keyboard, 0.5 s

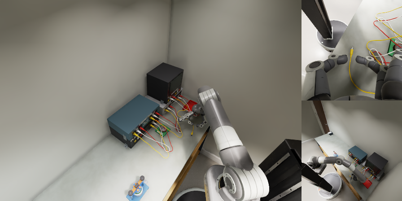R 342 948 759, -27 74 -61, -95 -10 29, 21, tips 0 -23 158, 30 123 158, 0 21 160, -30 124 157. Base. Camera 1017, 0 67 75, 100 1 0

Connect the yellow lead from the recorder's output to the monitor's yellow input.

> a1 f8 s2 q2 x1
